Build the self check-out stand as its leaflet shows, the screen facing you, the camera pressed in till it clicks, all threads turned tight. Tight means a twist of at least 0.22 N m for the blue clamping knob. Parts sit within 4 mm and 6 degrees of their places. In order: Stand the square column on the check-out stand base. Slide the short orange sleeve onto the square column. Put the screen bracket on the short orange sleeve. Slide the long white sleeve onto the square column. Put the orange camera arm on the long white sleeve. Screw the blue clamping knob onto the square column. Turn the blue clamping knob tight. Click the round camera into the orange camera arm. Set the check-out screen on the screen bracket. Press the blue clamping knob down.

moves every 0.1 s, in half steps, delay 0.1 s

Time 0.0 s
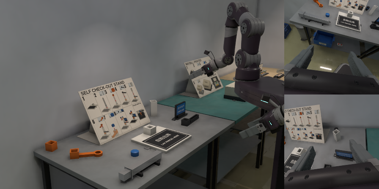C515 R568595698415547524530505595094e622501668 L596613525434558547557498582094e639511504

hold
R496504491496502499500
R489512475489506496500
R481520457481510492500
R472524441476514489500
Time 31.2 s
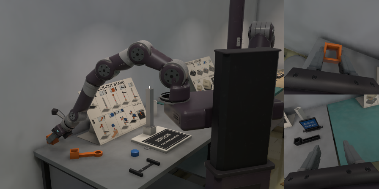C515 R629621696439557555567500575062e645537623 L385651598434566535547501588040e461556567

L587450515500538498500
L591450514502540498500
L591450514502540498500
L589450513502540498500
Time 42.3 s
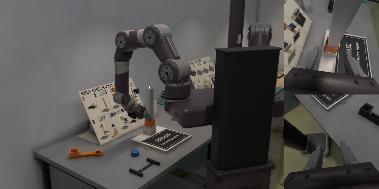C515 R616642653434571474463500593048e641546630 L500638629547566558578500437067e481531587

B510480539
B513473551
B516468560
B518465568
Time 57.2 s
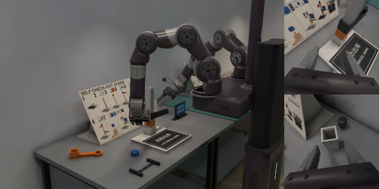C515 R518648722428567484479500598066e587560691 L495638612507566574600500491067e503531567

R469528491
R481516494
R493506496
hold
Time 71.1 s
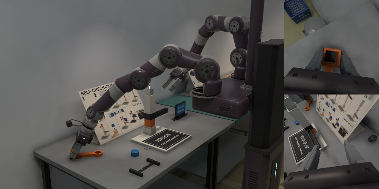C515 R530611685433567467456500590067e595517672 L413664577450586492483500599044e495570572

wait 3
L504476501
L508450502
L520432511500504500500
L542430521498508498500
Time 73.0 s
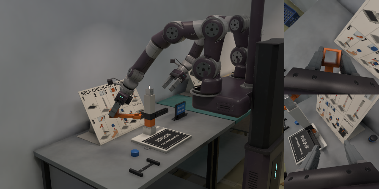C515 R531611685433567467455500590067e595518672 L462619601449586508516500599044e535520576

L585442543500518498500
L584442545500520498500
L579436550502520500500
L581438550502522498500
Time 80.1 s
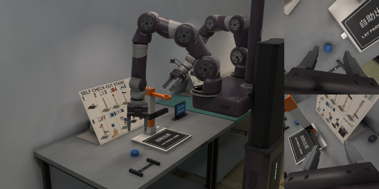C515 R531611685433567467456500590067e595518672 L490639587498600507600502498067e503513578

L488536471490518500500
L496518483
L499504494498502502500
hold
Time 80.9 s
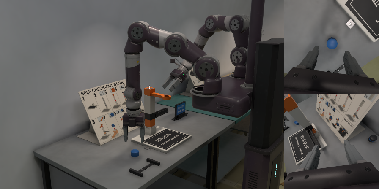C515 R531611685433567467456500590067e595518672 L486649580500600500599500484067e495522578

L504550501
L504546501
L502540500
L500532500
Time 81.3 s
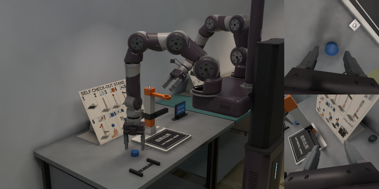C515 R531611685433567467456500590067e595518672 L487660581501600500599499484067e495533578

L500524500
L502512498
hold
hold
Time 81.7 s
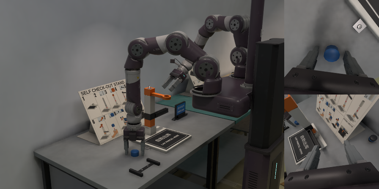C515 R530611685433567467456500590067e595518672 L487666581501600500599499484067e495539578

L502498500500500500460
L502500500500500500460
L502500500500500500460
L502498498500500500461
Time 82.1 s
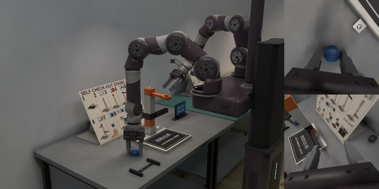C515 R531611685433567467456500590067e595518672 L487666581501600500599499484039e495539578

L502498498
hold
hold
L502474500
L502448502
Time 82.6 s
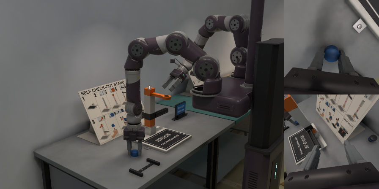C515 R531611685433567467456500590067e595518672 L487666581501600500599499484039e495539578

L508432512
L514428521
L515442524
L514462519
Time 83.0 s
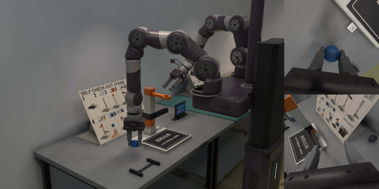C515 R531611685433567467456500590067e595518672 L487652583500600500599500484039e496525580

L511472517
L509472516
L510474519
L512472519
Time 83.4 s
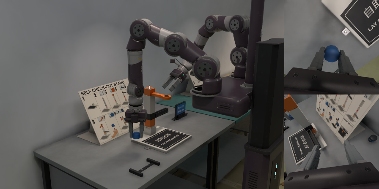C515 R530611685433567467456500590067e595518672 L489645587500600500599500484039e498518584

Re500500502 L514452528e531460517
L517428545e559440519
Re502504498 L527410557e584428520
L530388558
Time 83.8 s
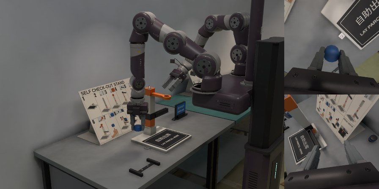C515 R530611685433567467456500590067e595518672 L491637594500600502599500484039e502511588

L527396555
L525412556
L522412558
L520412558
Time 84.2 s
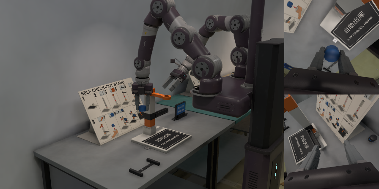C515 R531611686433567467456500590067e595518672 L497615606500600499599500484039e522494590

L523412556
L523412554
L521426545
L515444536
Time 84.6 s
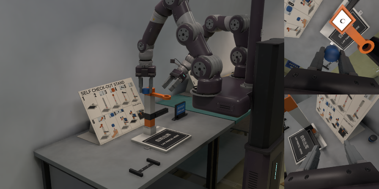C515 R531611686433567467456500590067e595518672 L502596618500600499599500484039e535486588

L509466523
hold
hold
hold
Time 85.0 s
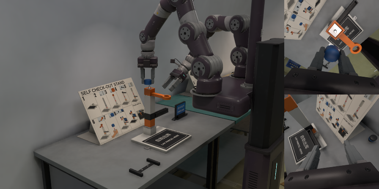C515 R531611686433567467456500590067e595518672 L504589624500600499599500484039e539485587

L504500517
L508504539502500500500
L511506552
L511508552502502500500
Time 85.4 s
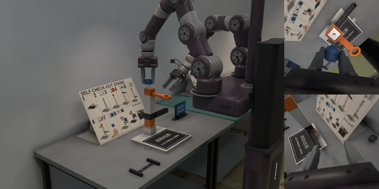C515 R531611685433567467456500590067e595518672 L504589628500600500599499484039e539486589

L508512537
L504516517
L503510503
L502504498
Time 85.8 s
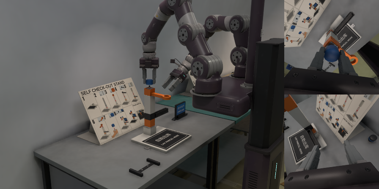C515 R531611686433567467456500590067e595518672 L506592636500600500599500484039e538488595

hold
hold
L500502498
L499504496
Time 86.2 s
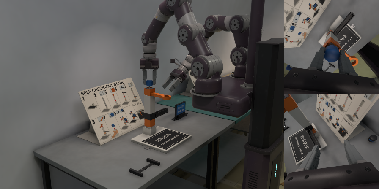C515 R531611686433567467456500590067e595518672 L506593636500600500599500484039e538489595

L499506496
L500506498
L502506498
L502506498
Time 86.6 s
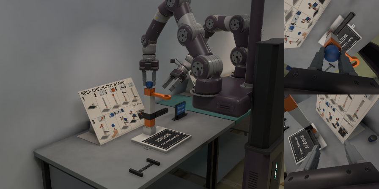C515 R531611686433567467456500590067e595518672 L506595636500600500599500484039e537489596

hold
L500500498
hold
hold
L500502498
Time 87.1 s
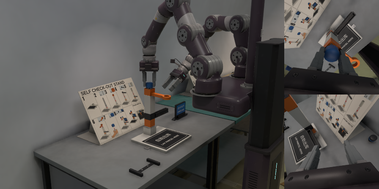C515 R531611686433567467456500590067e595518672 L506596636500600500599500484039e536490596

L500504498
L502506498
L502506498
hold
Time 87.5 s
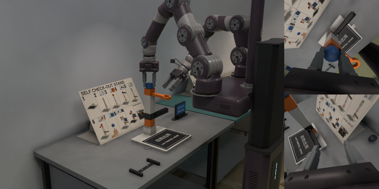C515 R531611686433567467456500590067e595518672 L506596636500600500599500484039e536490597

hold
hold
L500506498500544500500
L501506496500588500500
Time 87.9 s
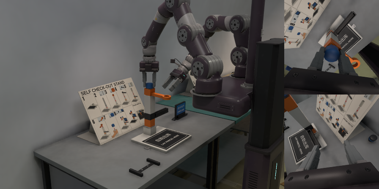C515 R531611686433567467456500590067e595518672 L506596636500600500598500479039e536490597

L501506496500604500500
L501506496500606500500
L503506497500608500500
L503506497500606500500
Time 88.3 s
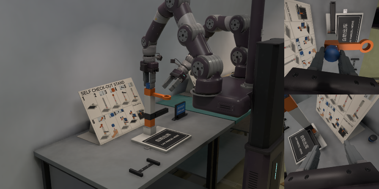C515 R531611686433567467456500590067e595518672 L506596636500600500556500417039e536490597

L503506497500606500500
L501506496500606500500
L501506496498606500500
L503506497498606500500
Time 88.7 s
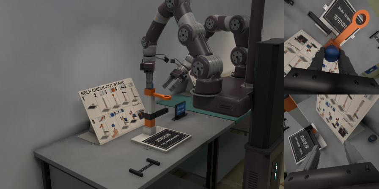C515 R531611686433567467456500590067e595518672 L506596636500600501479500402039e536490597

L503506497498606500500
L501506494498606500500
L501506494498606500500
L501506494498606500500
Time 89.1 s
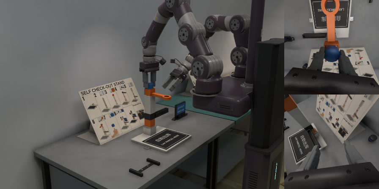C515 R531611686433567467456500590067e595518672 L506596636500600500416500446039e536490597

L501506496498606500500
L501506496498608502500
L503506495498606502500
L501506494498606502500
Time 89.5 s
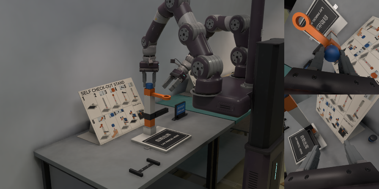C515 R531611686433567467456500590067e595518672 L506596636500600500403500523039e536490597

L501506494498606502500
L501506496498608500500
L501506496498606500500
L501506496498606500500
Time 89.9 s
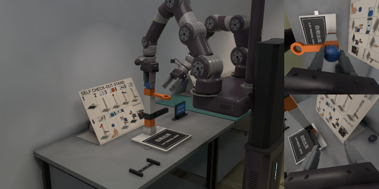C515 R531611686433567467456500590067e595518672 L506596636500600500449500586039e536490597

L501506494498608500500
L501506494498606500500
L501506496498606502500
L501506496498600502500
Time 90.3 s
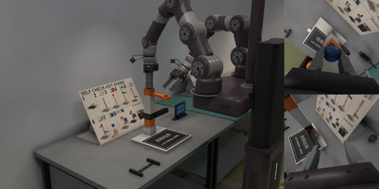C515 R531611686433567467456500590067e595518672 L506597636500600501525500597039e536490597

L501506494498562500500
L501506494498522500500
hold
hold
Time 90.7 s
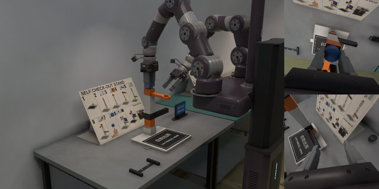C515 R531611686433567467456500590067e595518672 L506597636500600501559500581039e536490597

L501502496498496500511
L501500496498486500500
L501496496500452500500
L501496496500414500500
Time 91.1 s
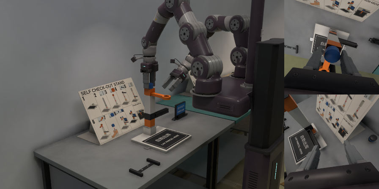C515 R531611686433567467456500590067e595518672 L506597636500600500552500586050e536490597

L503498497500396500500
L502498498500394500500
L500498498500396500500
L500498498500396500500
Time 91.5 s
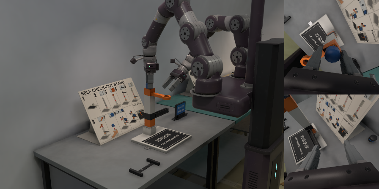C515 R531611686433567467456500590067e595518672 L506596636500600500478500597050e536490597

L500498498500394500500
L500498498500394500500
L500498498500394500500
L502500498500394500500
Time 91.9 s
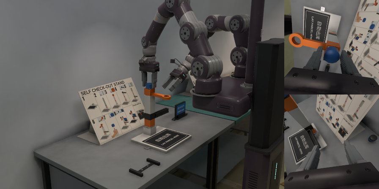C515 R531611686433567467456500590067e595518672 L506596636500600500414500552050e536490597

L502500498500394500500
L502498498500396500500
L501498496500396500500
L501500496500394500500
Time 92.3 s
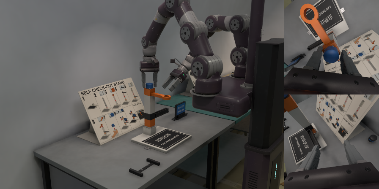C515 R531611686433567467456500590067e595518672 L506596636500600499403500475050e536490597

L500498498500394500500
L502498500502394500500
L502498498502394500500
L503498497500394500500
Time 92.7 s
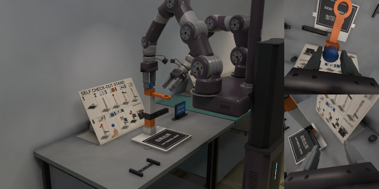C515 R531611686433567467456500590067e595518672 L506597636500600500451500413050e536490597

L500498498500394500500
L500498498502394500500
L500498498502394500500
L502498498502394500500
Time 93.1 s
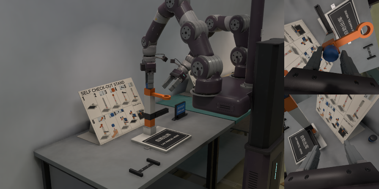C515 R531611686433567467456500590067e595518672 L506596636500600500529500404050e536490597

L502500498500396500500
L500500498500396498500
L500498498502394500500
L500498498502394500500
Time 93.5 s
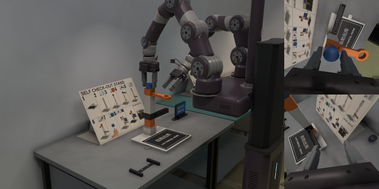C515 R531611686433567467456500590067e595518672 L506596636500600500589500454050e536490597

L502498498500394500500
L500498498500400500482
L500498498500436500500
L500498498500474500500
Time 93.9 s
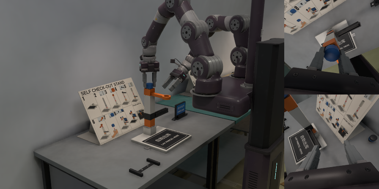C515 R531611686433567467456500590067e595518672 L506596636500600500596500527039e536490596

hold
hold
L502498498500544502500
L502498498500590502500
